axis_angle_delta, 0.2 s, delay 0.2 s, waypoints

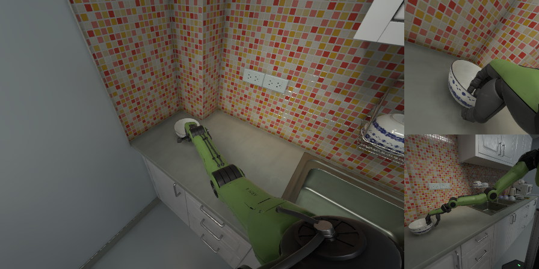R 755 -298 58, 31 -4 -95, 91 -26 31, 31, tips 15 23 124, 21 69 125, 4 70 125, -12 69 122. Base. Head -29 43. Camera 123 -40 702, 64 -35 -68, -48 -88 0

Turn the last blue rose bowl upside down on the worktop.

position: 0.1 -0.1 -0.4; rotation: 0.51 -0.19 0.84 0.1; gripper: 1.9; thumb: 0.0 0.6 0.0; index: 0.0 -0.6 0.0; middle: 0.0 -0.6 0.0; ring: 0.0 -0.8 0.0
base: 0.0 0.0 0.1
